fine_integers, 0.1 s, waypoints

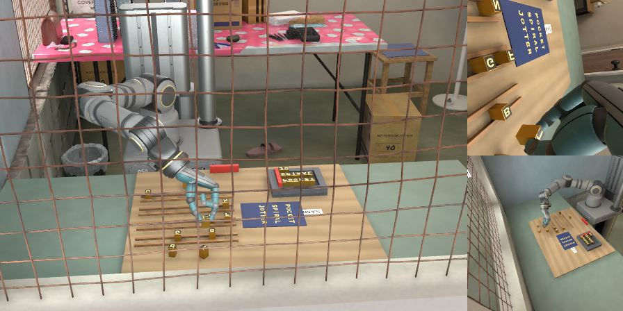R 612 129 83, 49 6 -87, -13 99 -1, 4, tips 13 27 104, 14 50 105, 6 37 55. Base. Camera 1624 114 743, -89 7 -45, 8 100 -1
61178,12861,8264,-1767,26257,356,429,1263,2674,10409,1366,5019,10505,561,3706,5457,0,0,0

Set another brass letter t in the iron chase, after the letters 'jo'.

57367,16186,8209,-4455,25859,931,0,1364,3870,10035,1520,3860,10096,556,3700,5445,-4,-34,0
